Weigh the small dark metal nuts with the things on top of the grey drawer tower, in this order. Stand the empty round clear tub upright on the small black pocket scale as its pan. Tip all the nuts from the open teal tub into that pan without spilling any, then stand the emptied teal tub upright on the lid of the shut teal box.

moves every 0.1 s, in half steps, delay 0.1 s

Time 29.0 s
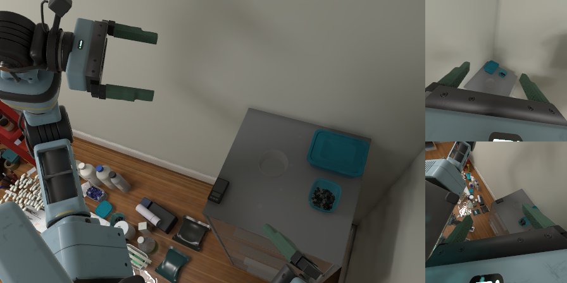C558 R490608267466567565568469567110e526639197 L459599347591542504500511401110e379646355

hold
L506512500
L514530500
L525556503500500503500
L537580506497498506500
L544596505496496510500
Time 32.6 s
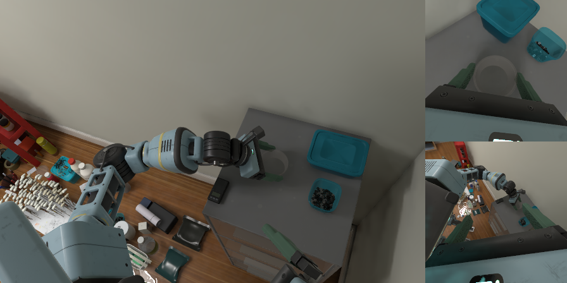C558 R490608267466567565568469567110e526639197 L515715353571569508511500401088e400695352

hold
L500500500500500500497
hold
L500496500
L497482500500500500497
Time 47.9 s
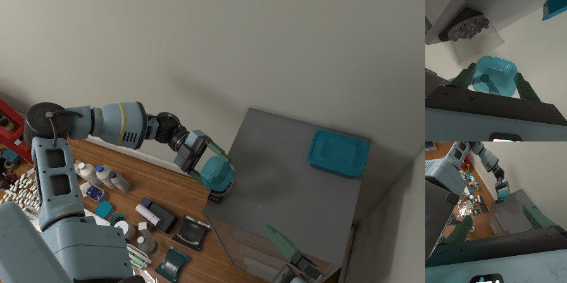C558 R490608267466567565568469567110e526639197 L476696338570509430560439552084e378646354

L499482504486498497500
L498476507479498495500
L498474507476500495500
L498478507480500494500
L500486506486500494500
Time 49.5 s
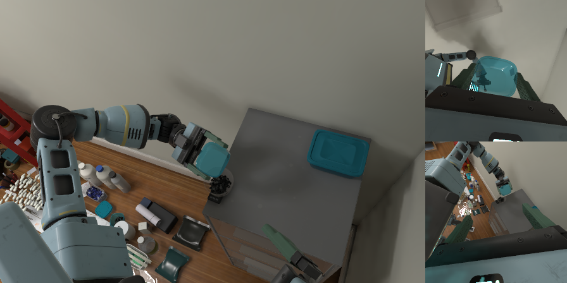C558 R490608267466567565568469567110e526639197 L475684341569477431556457571084e379651355

L500498500497500500500
L500500500
hold
L501498501
L510482502506498497500
L524468502511494495500
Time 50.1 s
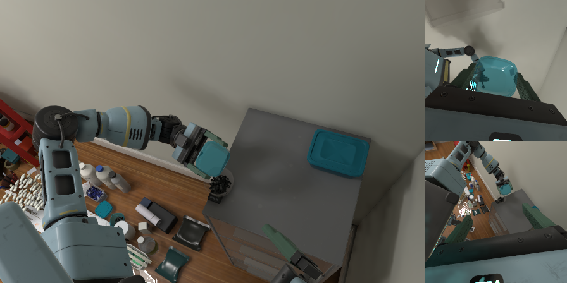C558 R490608267466567565568469567110e526639197 L475682342568474432556459572084e379651355

L541472505523486492500
L555486508533480488500
L559496509544478485500
L558504508553476483500
L555508508557476484500
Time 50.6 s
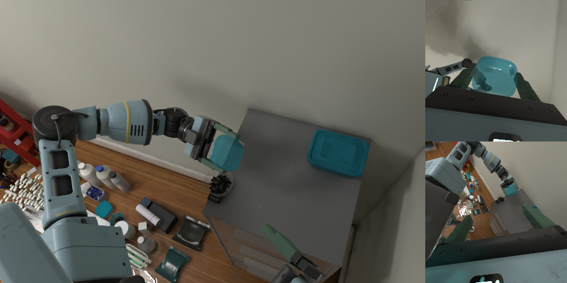C558 R490608267466567565568469567110e526639197 L488678343576485437539433563084e380652356

L554510509558476485500
L552510511560478487500
L552512511560480490500
L554512509561484491500
L554512509561486494500
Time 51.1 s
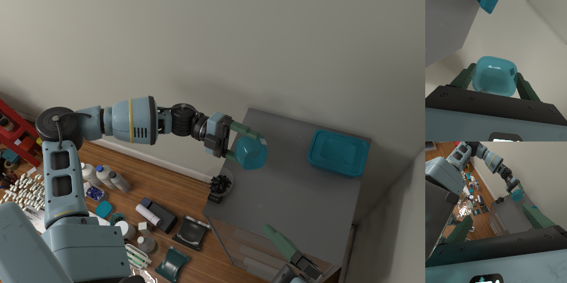C558 R490608267466567565568469567110e526639197 L502681346587506451519404522084e383656357

L548510509555490497500
L542506509548492498500
L538506508545494498500
L537506506544496499500
L534508506541498502500
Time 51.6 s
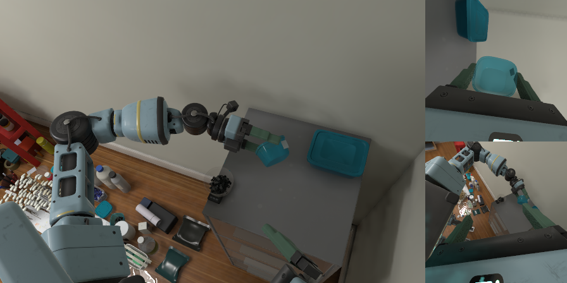C558 R490608267466567565568469567110e526639197 L515683348591523466515404476084e389664358

L535508508542498504500
L538510508544500505500e539508506
L541510508548500506500e545508506
L545510509554502509500
L551514512559506512500
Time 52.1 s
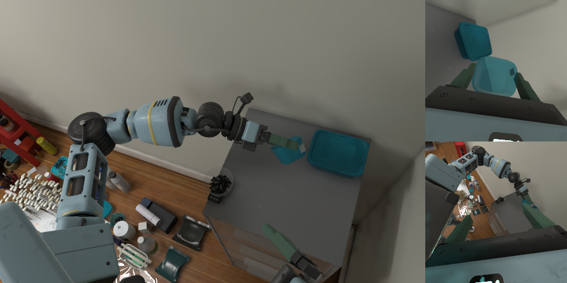C558 R490608267466567565568469567110e526639198 L525685350590539480519423439084e400668360

L555510514561508517500
L556512512560510519500
L558512511559514521500
L559512509556518524500
L566514511549518525500
